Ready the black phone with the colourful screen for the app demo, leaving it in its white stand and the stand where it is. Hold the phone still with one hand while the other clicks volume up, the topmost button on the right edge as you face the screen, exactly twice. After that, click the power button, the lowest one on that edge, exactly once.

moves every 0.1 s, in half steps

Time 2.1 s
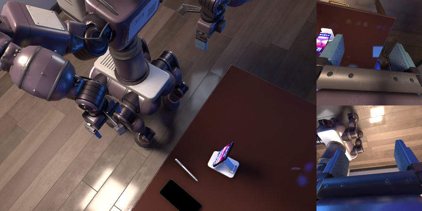C563 R442720348500600500444500417094e370632375 L529713426500600499556500583094e585688489

R500500500500500500460 L500500500500500500460
R506502497502500500460 L499504494500496504460e500496504
R513506493504500498460e500518472 L501510486499490512460e501488510
R527512488508500497500e504528451 L502516476498484518500e503500512
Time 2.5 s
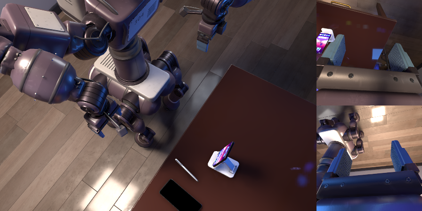C563 R443721347501600502444502417074e370633372 L530714424495600499552504585083e585687489

R541518482510500497460 L501524468496480524460e505524508
R550522477514500495460 L503528464497478528460
R554524475516500495460 L503528464497476530500
R554524475514500495462 L499524464495476531500
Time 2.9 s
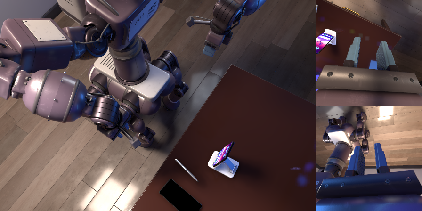C563 R454725342504599512444512418016e375642357 L530720416475597494535515593035e586694490

R556526475514500495500 L499524464495476531500e498562504
R556526475516500495500 L503526464495476531500e496564502
R556526475516502495500 L503528462497476528500
R556526477515502493500 L501526462497476528500
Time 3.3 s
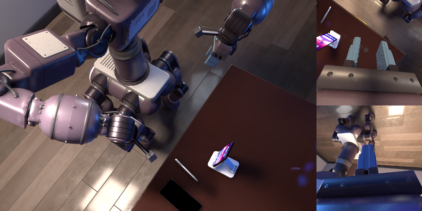C563 R465730337508597522444522420000e381656342 L530725409458590486517523596035e585706491

R554526477513500493500 L501524464497476528500
R556526477514500495500 L503526464495476531500
R556526477516500495500 L503526464495476531500
R556528477516500495500 L501526464497476530500
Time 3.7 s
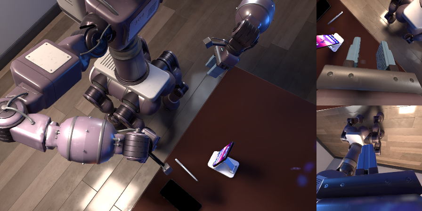C563 R478736332512593534446535424000e388673331 L531731400441577473491527596035e584716492

R554528479513500493500 L501524464497476528500
R556528479513500493500 L501526464495476529500
R556528477516500495500 L503526462495476529500
R556528477516502495500 L505526461497476530500
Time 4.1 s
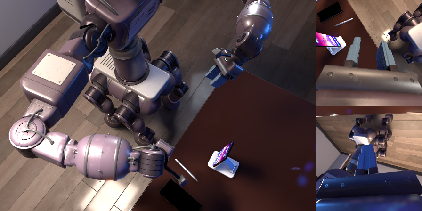C563 R490742327516588544447546428000e397689324 L531736392432562460469525592035e581727493

R554528479516502495500e551556481 L503526464497476530500
R554528479513500493500 L503526466497476528500
R556530479513500493500 L503524464495476529500
R554530479516500495500 L505524461495476531500
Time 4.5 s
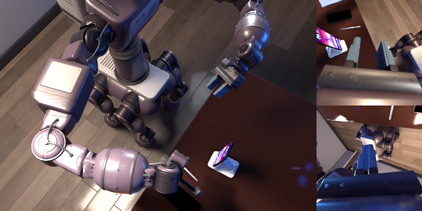C563 R502749323520582554449555434000e408701321 L532741384429545446448519584035e576738493

R554530479516500495500 L503526464497476530500
R554528479514502495500 L505526463497476528500
R555530481514502495500 L505526463497476528500
R555530481515500493500 L505526463497476530500
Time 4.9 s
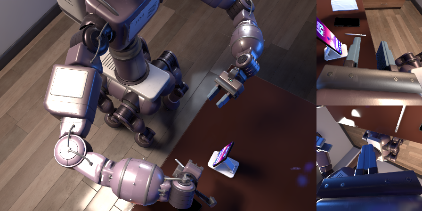C563 R513755318523574563451564441000e420712320 L533747376431528433432507573035e570749492

R555532481515500493500 L507526465495476531500
R552528479514502495500 L505526465495476529500
R549526482512502495500 L505526465497476528500
R541522486510500495500 L505526463497476528500
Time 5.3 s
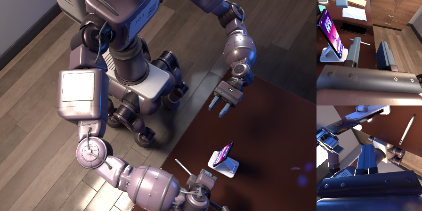C563 R524761314526567570454572449000e434721322 L535752369440511421420493560035e561759491

R533520489510500497500 L507528465497476530500
R523514492506500497500 L505522471496478524500
R514510495504500498500e523518512 L504516480497484516500
R508504497e513516509 L503508490499492510500
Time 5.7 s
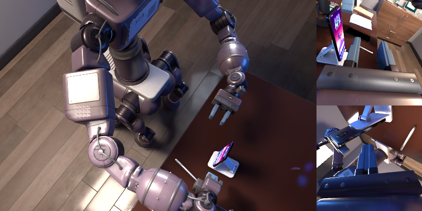C563 R529763313527563573455575452000e442725324 L536757363450501413415481549035e553767489

Re505508506 L500504496
hold
hold
hold
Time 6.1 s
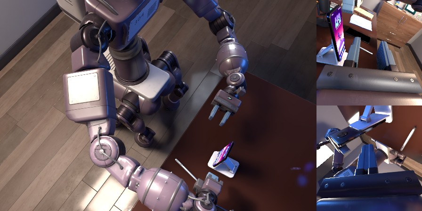C563 R529764313527563573455575452000e443726325 L536757363450500413415480549035e551767489

hold
R504502504 L515504491
R507500511 L528508481
R514502519 L543514468
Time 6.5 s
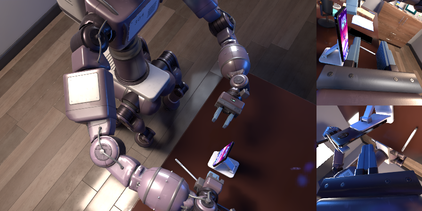C563 R530764315527563573455575452000e443726325 L540758360450500413415480549035e551767487

R516504523 L552520457500498500500
R518504524 L549522445
R518504526 L537520438
R518502524 L512514435500500498500
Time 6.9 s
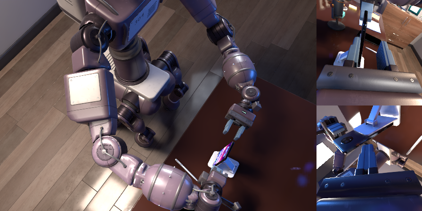C563 R534765320527563573455575452000e444727326 L549762349451500413415480548035e548764474

R516502521 L492508438
R512502517 L481504447
R509502515 L482502459
R507502509500502500500 L488500473
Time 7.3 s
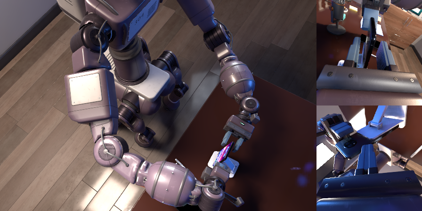C563 R536765323527563573455575452000e445728326 L546763338450500413415481549035e543759462

R505500506 L493500485
hold
hold
L500502500500498500472
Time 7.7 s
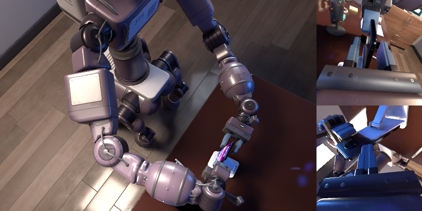C563 R537765324528563573455575452000e445728326 L545763337451500413415481548035e542758460

hold
hold
hold
hold
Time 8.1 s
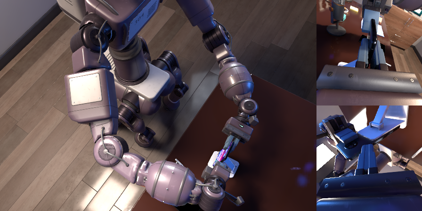C563 R537765324528563573455575452000e445728326 L545763337451500413414481548009e542758460

hold
hold
L500500500500500500497
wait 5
R503500506
R505500512
R507502511
hold
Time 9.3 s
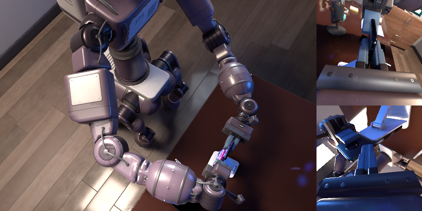C563 R537765325528563573455575452000e445728326 L545763337451500413414481548009e542758460

R500502498
R495502492
R498502496
R502500504
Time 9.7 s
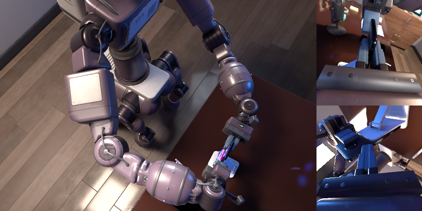C563 R537765325528563573455575452000e445729326 L545763337451500413414481548009e542758460

R505498508
R505500506 L500500500
R500500498
R495500492500498498500
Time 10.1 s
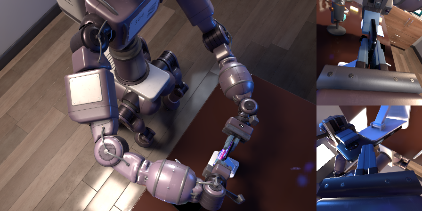C563 R538765325528563572455575452000e445729326 L545763337451500413414481548009e542758460

R495500492
R498500496500500500500
hold
hold
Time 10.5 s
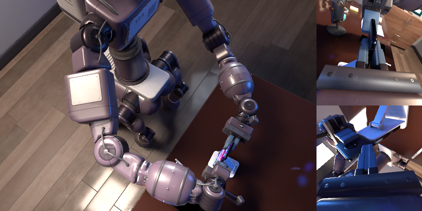C563 R537765324528563573455575452000e445728326 L545763337451500413414481548009e542758460

R496512498
R494524499
R494532501
R496530502
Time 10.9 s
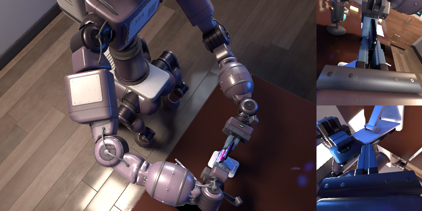C563 R536770324528563573455575452000e445730327 L545763337451500413414481548009e542758460

R496522504
R498514504
R503506506
R505502508
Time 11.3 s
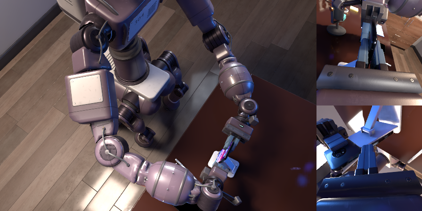C563 R536773325528563573455575452000e445732328 L545763337451500413414481548009e542758460

R505500510
R503500508
R498500500
R495500492500500500500
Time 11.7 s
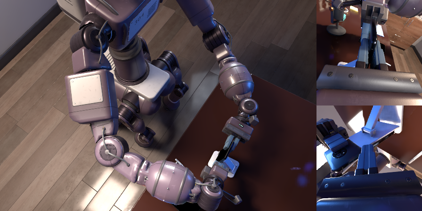C563 R536773326528563573455575452000e445732328 L545763337451500413414481548009e542758460

R495500490
hold
hold
hold
R493496491 L500500500500500500540
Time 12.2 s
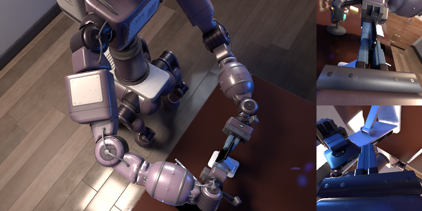C563 R536773325528563572455575452000e445732328 L545763337451500413414481548009e542758460

R486492481 L500500500500500500540
R479486472 L500500500500500500540
R473480468 L500500500500500500540
R469476469 L500500500500500500540
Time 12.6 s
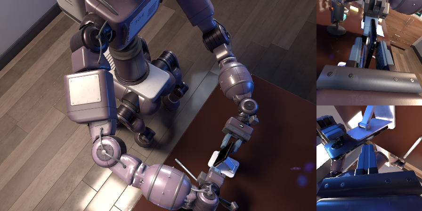C563 R532770319528563572455575452000e442730326 L545763337451500413414481548038e542758460

R467474469500500500540 L502500504500500500528
R469472473500500500540 L510498519e518504520
R470468475500500500540 L521498538
R470468481500500500540 L532492563
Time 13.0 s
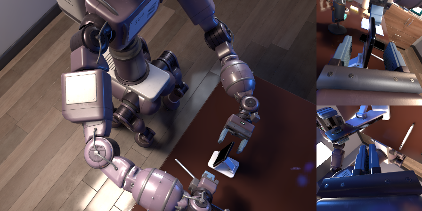C563 R525764313528563572455575452012e438726324 L547763341452500413414481548066e545759465

R471470485500500500540 L535488581
R477476488500500500539 L534478591
R481480492 L528470588
R488488495 L518472565
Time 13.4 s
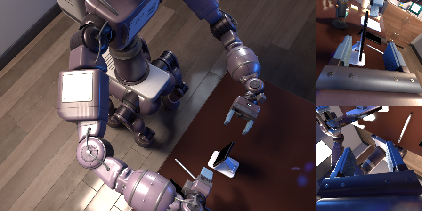C563 R520758311528563572455575452066e433723323 L554759359452500412414481547066e553764483

R492492497 L508480539
L501488516
R500500498
L500498500
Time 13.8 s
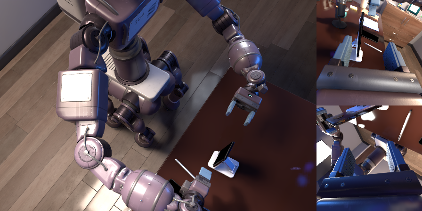C563 R519757310528563572455575452066e432723323 L555756364451500413414481548066e555764488

R500500500
hold
hold
hold
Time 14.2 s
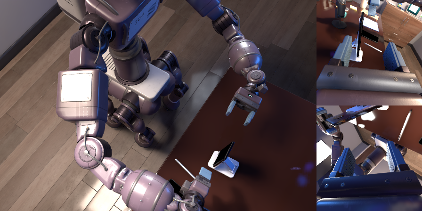C563 R519757310528563572455575452066e432723323 L555756364451500413414481548066e555764488

hold
hold
hold
hold
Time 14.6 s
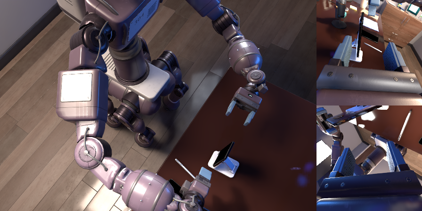C563 R519757310528563572455575452066e432723323 L555756364451500413414481548066e555764488

done
